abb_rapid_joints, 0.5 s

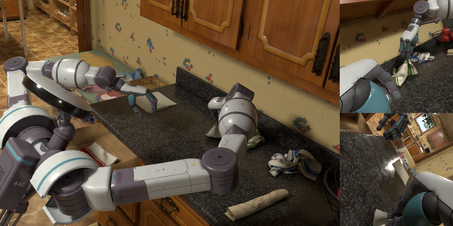R joints -42 143 89 78 126 -58 -72, 890 -67 1070, 40 15 -90, -17 98 9, 0, tips 21 50 154, 30 62 155, 4 62 155. L joints -23 104 69 130 82 -35 40, 657 189 1057, 21 -38 -90, -84 40 -37, 35, tips 21 -30 153, 30 -86 154, 6 -86 154. Torso joints 304. Base. Camera -305 -1171 1957, 55 68 -47, 79 -60 6
T_ROB_R: MoveAbsJ [-42.1,142.9,88.6,77.8,126.0,-58.0,-71.9], vmax, fine, tool0;
T_ROB_R: g_MoveTo 0.0;
T_ROB_R: Set_thumb [20.9,49.6,154.0];
T_ROB_R: Set_index [29.6,62.3,154.8];
T_ROB_R: Set_middle [4.4,61.8,155.0];
T_ROB_L: MoveAbsJ [-23.2,104.2,69.2,129.6,81.6,-35.3,39.6], vmax, fine, tool0;
T_ROB_L: g_MoveTo 35.4;
T_ROB_L: Set_thumb [20.9,-30.3,153.3];
T_ROB_L: Set_index [29.9,-85.8,154.5];
T_ROB_L: Set_middle [5.8,-86.4,154.4];
Set_torso [304.0];
Set_base [0.0,0.0,0.0];

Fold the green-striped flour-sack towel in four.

T_ROB_R: MoveAbsJ [-38.9,141.9,89.0,79.8,127.7,-59.0,-67.6], vmax, fine, tool0;
T_ROB_R: Set_thumb [25.3,85.4,137.3];
T_ROB_R: Set_index [27.7,38.8,143.3];
T_ROB_R: Set_middle [6.8,49.7,148.1];
T_ROB_L: g_MoveTo 35.7;
T_ROB_L: Set_thumb [21.1,-30.7,153.4];
T_ROB_L: Set_middle [5.8,-86.2,154.3];
Set_base [-0.1,-0.1,0.0];
